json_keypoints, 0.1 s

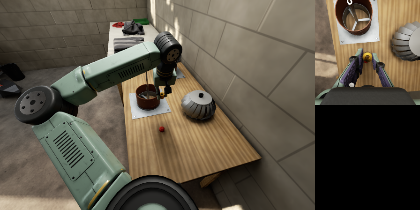R 679 -77 973, 27 0 -96, 5 -100 1, 22. Base. Head -6 45. Camera 237 -8 1350, 70 -7 -71, -10 -99 0
{"arm": {"points": [646.1, -77.4, 1088.3, 677.6, -55.6, 972.6, 679.8, -98.0, 973.0]}, "base": [0.0, 0.0, 0.000], "head": [-0.104, 0.791]}

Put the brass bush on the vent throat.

{"arm": {"points": [688.1, -59.0, 1121.3, 720.7, -50.1, 1005.7, 720.7, -70.1, 1005.9]}, "base": [-0.2, -0.2, 0.000]}
